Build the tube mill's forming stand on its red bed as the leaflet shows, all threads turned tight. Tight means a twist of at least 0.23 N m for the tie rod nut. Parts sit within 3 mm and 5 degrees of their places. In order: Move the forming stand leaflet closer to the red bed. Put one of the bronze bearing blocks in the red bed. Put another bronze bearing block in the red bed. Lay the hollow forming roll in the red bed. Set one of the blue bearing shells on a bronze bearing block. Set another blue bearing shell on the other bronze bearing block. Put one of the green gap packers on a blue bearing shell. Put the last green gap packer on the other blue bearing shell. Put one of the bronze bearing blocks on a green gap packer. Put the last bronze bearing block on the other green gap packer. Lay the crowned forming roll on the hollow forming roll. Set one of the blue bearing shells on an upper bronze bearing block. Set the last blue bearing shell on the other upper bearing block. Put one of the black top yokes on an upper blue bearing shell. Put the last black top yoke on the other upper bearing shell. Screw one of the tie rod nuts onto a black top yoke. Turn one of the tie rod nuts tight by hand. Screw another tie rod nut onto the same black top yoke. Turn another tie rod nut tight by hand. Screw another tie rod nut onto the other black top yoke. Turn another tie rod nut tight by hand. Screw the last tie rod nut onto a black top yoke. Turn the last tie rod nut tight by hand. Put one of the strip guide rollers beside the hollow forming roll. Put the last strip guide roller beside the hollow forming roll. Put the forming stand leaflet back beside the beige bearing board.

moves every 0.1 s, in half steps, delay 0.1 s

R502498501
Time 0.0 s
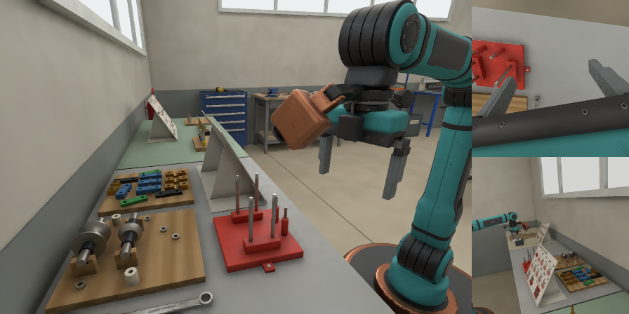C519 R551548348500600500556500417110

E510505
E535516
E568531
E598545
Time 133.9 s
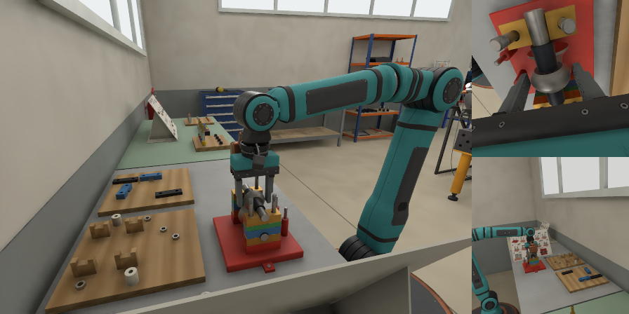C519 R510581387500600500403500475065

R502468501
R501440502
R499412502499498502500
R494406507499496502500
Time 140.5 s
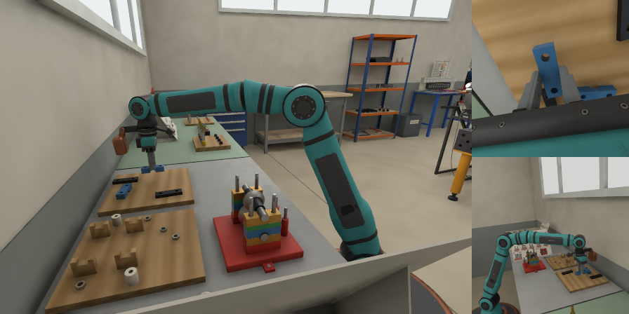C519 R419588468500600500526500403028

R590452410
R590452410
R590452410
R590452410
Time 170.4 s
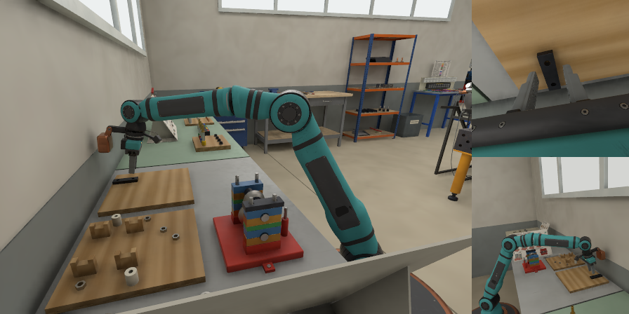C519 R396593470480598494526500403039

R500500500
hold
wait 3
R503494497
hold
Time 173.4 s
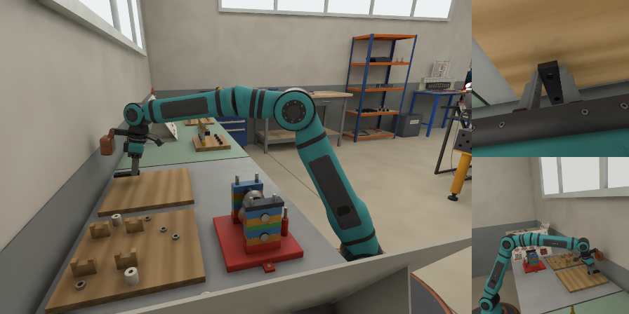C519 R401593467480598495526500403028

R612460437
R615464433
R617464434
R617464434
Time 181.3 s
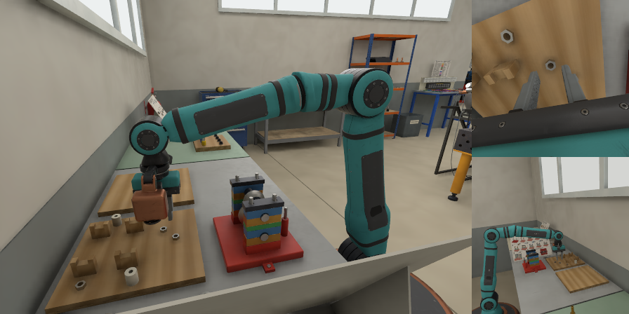C519 R449594390500600500599500516035

R502510500500500500493
R502524500
R502534500
R502536502
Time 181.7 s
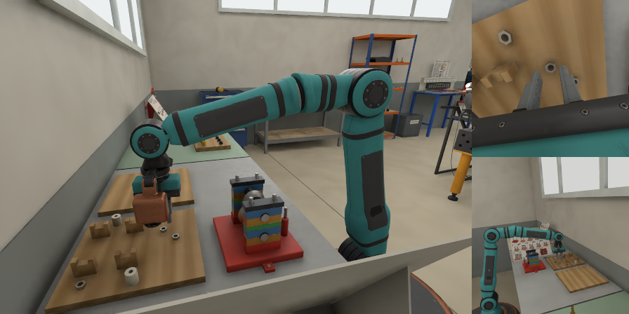C519 R449597390500600500599500516028

R502530502
R502522500
R502512500
hold
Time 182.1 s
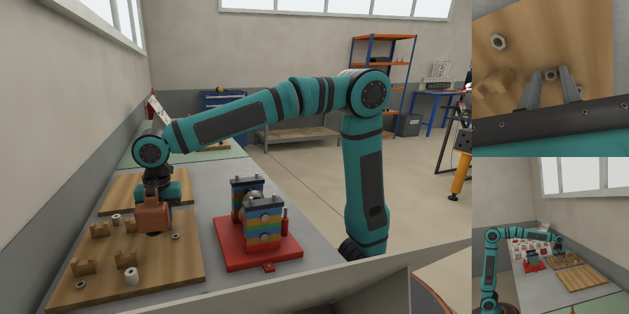C519 R449603390500600500599500516028

R502500500
hold
hold
R502498500500500500473
hold
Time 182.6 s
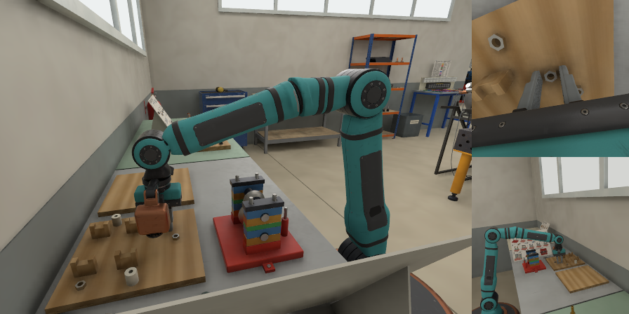C519 R449603390500600500599500516026

hold
hold
R502484500
R504462501
R514434502500494500500
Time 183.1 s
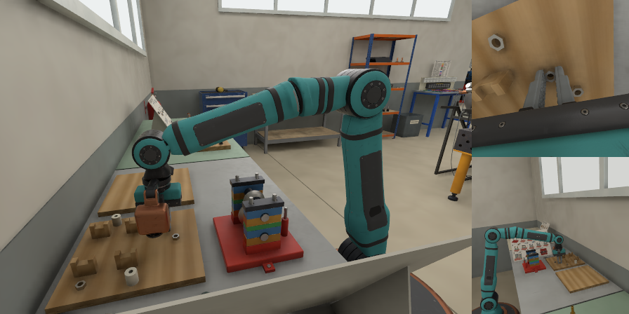C519 R449603390500600500599500516016

R529412507500486500500
R541406509500478500500
R551416512500472500500
R551434510500472500500
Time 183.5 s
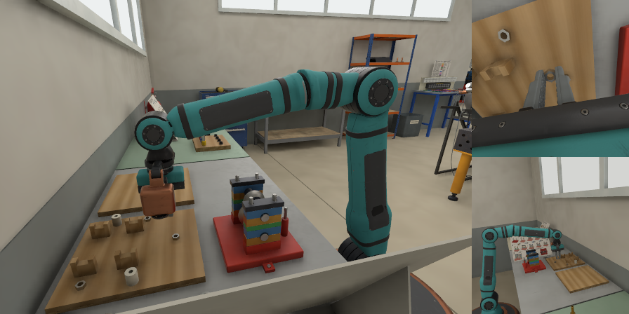C519 R453590391500600500597500523016

R545450509500476500500
R551452511501474498500
R565442514501466498500
R585432519500456500500
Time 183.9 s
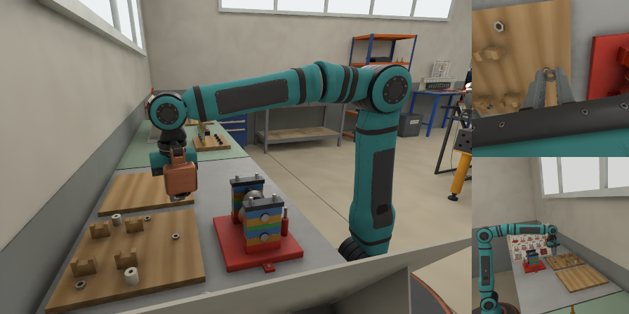C519 R461580393500600500592500539016

R600430523500450500500
R610436523500446500500
R615446524501446498500
R617456522501448498500
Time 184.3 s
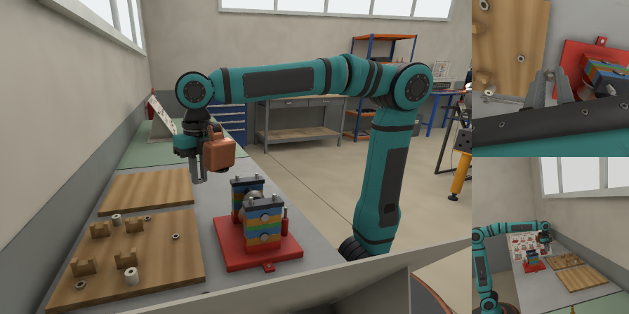C519 R477568396499600500577501564016

R616470522501450499500
R602480518502456499500
R579490514500468500500
R564498512499474498500
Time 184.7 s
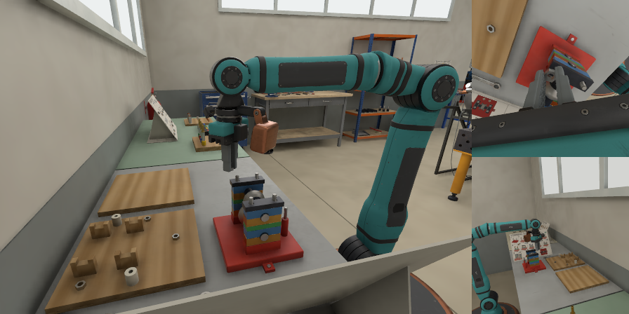C519 R497562400499600500553500585016

R567502513499474498500
R567510513502474499500
R556520512502478499500
R535522507500486500500
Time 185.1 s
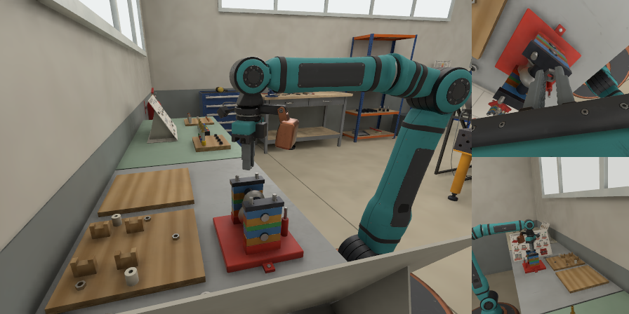C519 R509563402500600500538500593016

R516514503
hold
hold
hold
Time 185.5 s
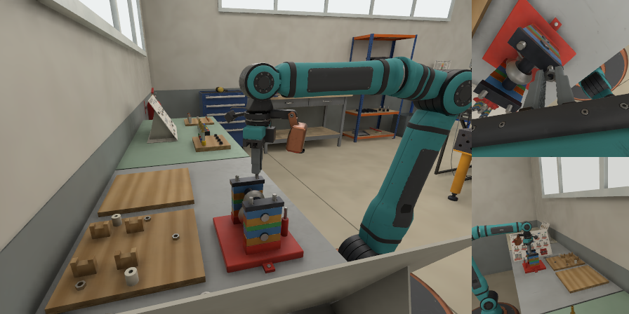C519 R513566403500600500532500595016

R501504502
R501508502
R501510502
R500510500
R502510499
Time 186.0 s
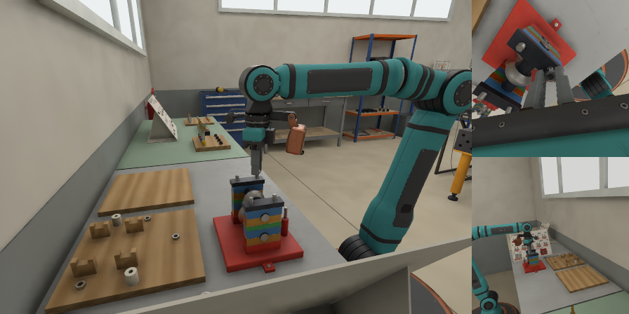C519 R513567403500600500532500595016

R502512499500508500500
R503508501500546500500
R503504501500590500500
R503502501500620500500
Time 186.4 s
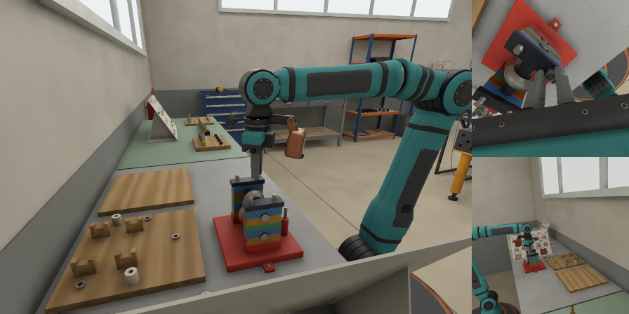C519 R513569403500600500540500592016

R503502501500632500500
R501502501500634500500
R502502501500636500500
R502502501499636502500
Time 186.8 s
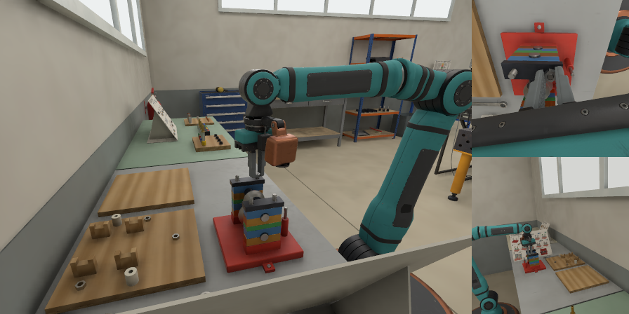C519 R513569403500600500592500538016

R502502500500636502500
R502502500500634502500
R502502500500634500500
R502502499500636500500
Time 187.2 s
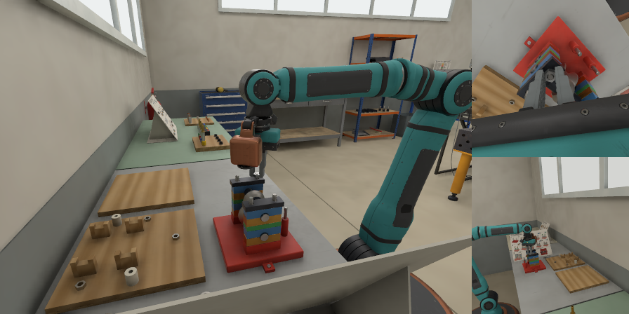C519 R513569403500600500590500457016

R502502499501636502500
R501502498502636501500
R501502498499634502500
R501502498499634502500
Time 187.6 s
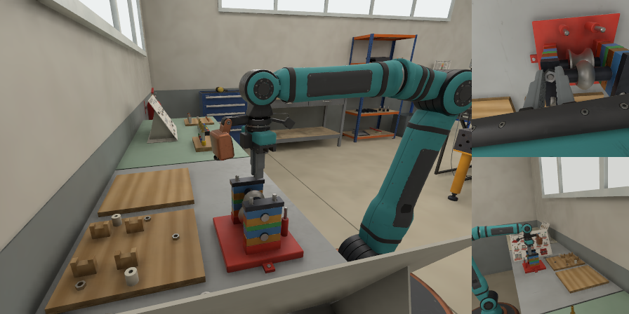C519 R514569403500600500529500404016

R500502498500636500500
R500502500500636500500
R500502500500636500500
R500502500500634500500
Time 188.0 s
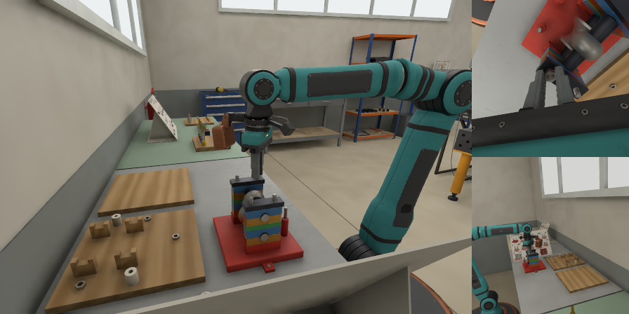C519 R514569403500600500449500414016

R500502500500634500500
R500502500500636500500
R500502500500636500500
R500502500500636500500
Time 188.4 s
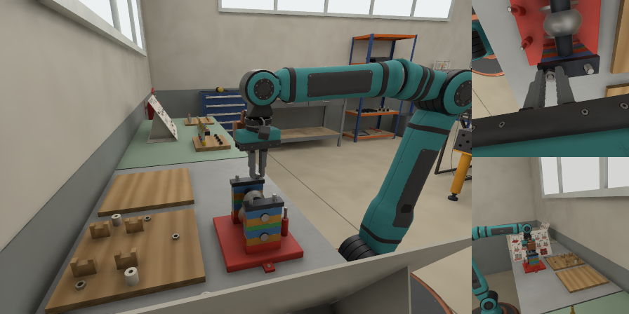C519 R513569403500600500402500479016

R500502500500634500500
R500502500500632500500
R500502500500598500500
R500502500500554500500
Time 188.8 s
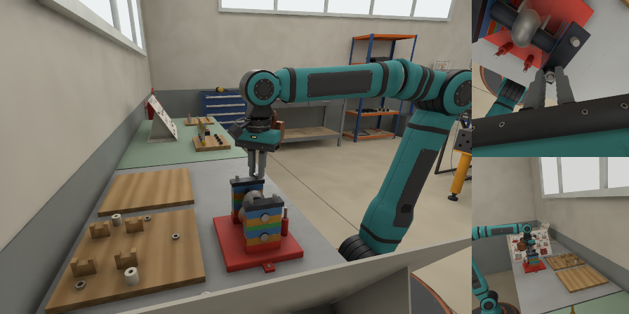C519 R513569403500600500419500558016

hold
hold
hold
R502498501
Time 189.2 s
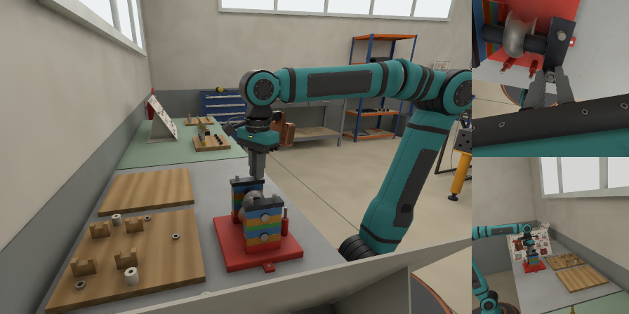C519 R513569403500600500434500575016

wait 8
R502498501500500500510
R502498501500500500509
hold
R503498500
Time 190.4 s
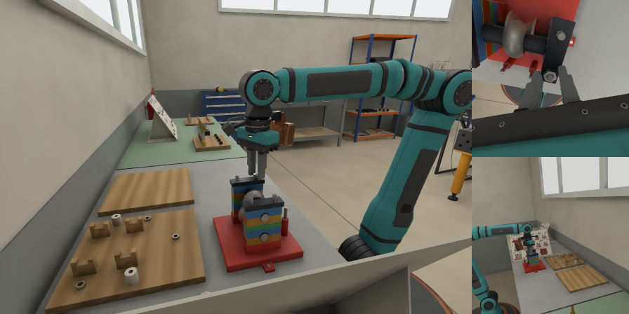C519 R513569403500600500434500575025

R503498500500480500500
R503500500500438500500
R501500501500400500500
R501500502500376500500
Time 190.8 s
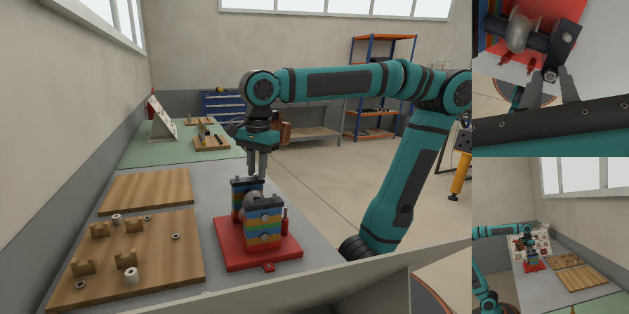C519 R513569403500600500420500560025

R501500502500368500500
R503498501500366500500
R502498500500366500500
R502498500500366502500
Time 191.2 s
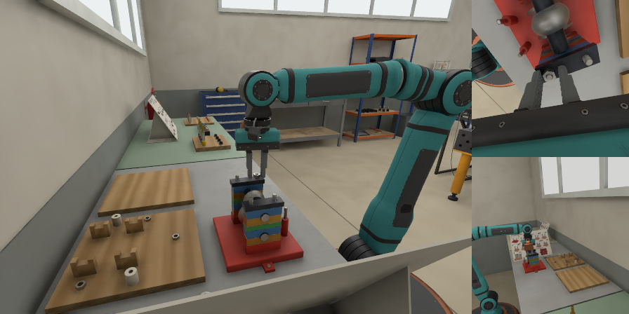C519 R513570403500600500401500483025

R502498501499366502500
R504498502500366500500
R503498500500366500500
R503498500500366500500
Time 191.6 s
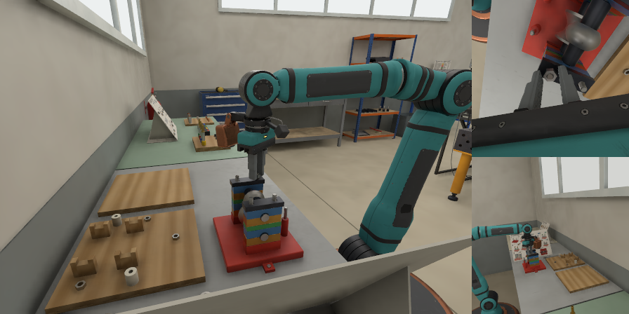C519 R513570403500600500446500416025

R503498501500366500500
R502498501500366500500
R502498500500366500500
R502498500498366500500
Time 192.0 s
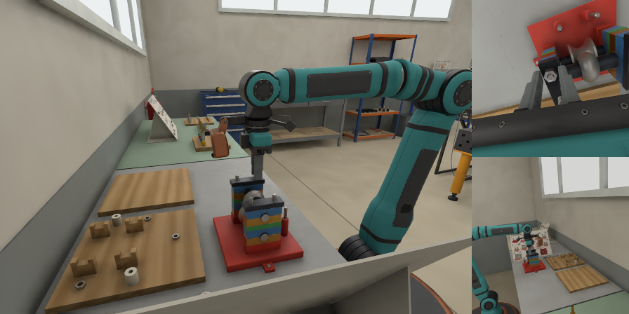C519 R513570403500600501526501403025

R502498501498366499500
R502498501500366500500
R501498501500366500500
R501498502500366500500
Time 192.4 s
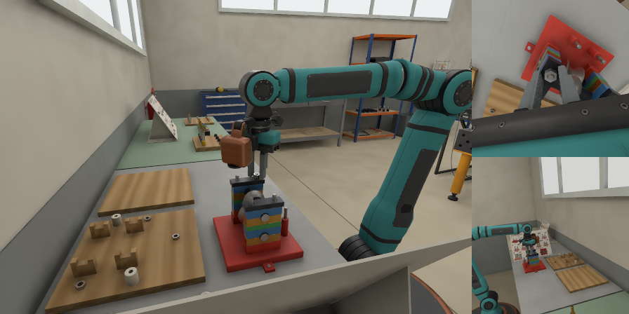C519 R513570403500600500589500454025

R500498500500366500500
R502498500500366500500
R502498500500366500500
R502498500500366498500
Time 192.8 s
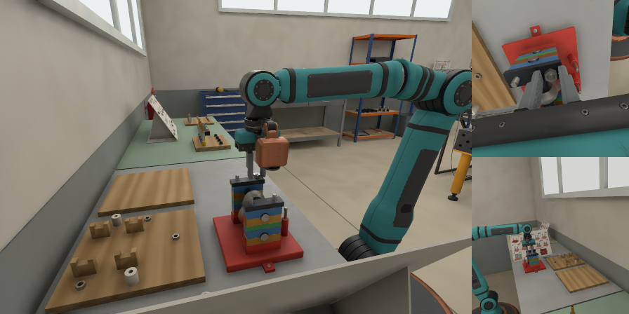C519 R513570403499600500594500535025

R502498501501366498500
R500498500501378498500
R503498500500418500500
R503498501500460500500
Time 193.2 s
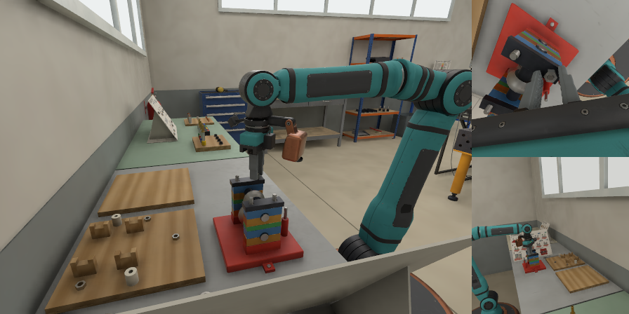C519 R513570403500600500542500591025

hold
hold
hold
R502498499500500500475
hold
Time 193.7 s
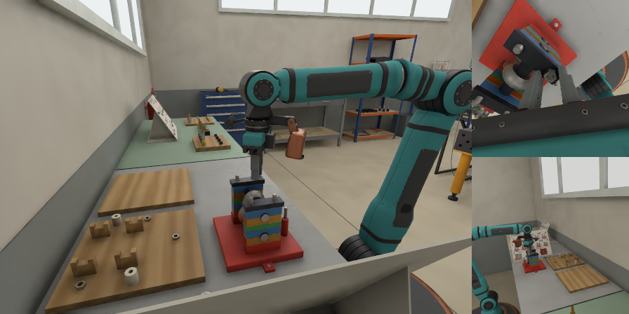C519 R513570403500600500532500595025

hold
hold
R502498499500512500500
R502498499500552500500
